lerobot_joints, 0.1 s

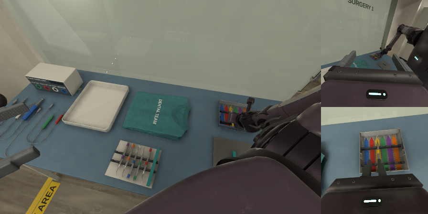R joints -11 99 -61 101 11 -32 -49, 306 -616 933, 46 -46 -76, -71 -71 0, 17. L joints 9 44 17 135 -66 34 -108, 363 87 1369, 8 -99 -7, -99 -9 7, 110. Torso joints 904. Base. Camera 117 -42 1608, 53 -33 -78, -53 -85 0
{"right_j1.pos": -11.0, "right_j2.pos": 98.9, "right_j3.pos": -60.8, "right_j4.pos": 101.5, "right_j5.pos": 11.3, "right_j6.pos": -31.7, "right_j7.pos": -48.7, "right_grip.pos": 15, "left_j1.pos": 8.8, "left_j2.pos": 43.9, "left_j3.pos": 16.8, "left_j4.pos": 134.7, "left_j5.pos": -66.3, "left_j6.pos": 33.8, "left_j7.pos": -107.7, "left_grip.pos": 100, "t1.pos": 903.8, "forward.pos": 0.0, "left.pos": 0.0, "turn_left.pos": 0.0}

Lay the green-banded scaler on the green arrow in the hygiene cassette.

{"right_j1.pos": -10.4, "right_j2.pos": 99.3, "right_j3.pos": -60.0, "right_j4.pos": 110.2, "right_j5.pos": 10.7, "right_j6.pos": -39.9, "right_j7.pos": -50.1, "right_grip.pos": 19, "left_j1.pos": 8.9, "left_j2.pos": 43.9, "left_j3.pos": 16.7, "left_j4.pos": 134.7, "left_j5.pos": -66.3, "left_j6.pos": 33.8, "left_j7.pos": -107.6, "left_grip.pos": 100, "t1.pos": 903.7, "forward.pos": 0.0, "left.pos": 0.0, "turn_left.pos": 0.0}
